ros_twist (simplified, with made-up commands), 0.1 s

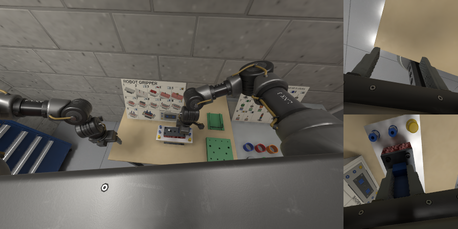R 395 -80 124, 2 12 -99, -99 15 0, 24. L 336 317 151, 0 0 -100, 0 -100 0, 76. Base. Camera 118 -4 796, 51 -3 -86, -6 -100 0

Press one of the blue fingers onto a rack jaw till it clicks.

right_twist: {linear: {x: -0.006, y: -0.001, z: -0.026}, angular: {x: 0.00, y: 0.00, z: 0.00}}
right_gripper: {position: 0.000}
left_twist: {linear: {x: 0.000, y: 0.000, z: 0.000}, angular: {x: 0.00, y: 0.00, z: 0.00}}
left_gripper: {position: 0.076}
cmd_vel: {linear: {x: 0.000, y: 0.000}, angular: {z: 0.00}}
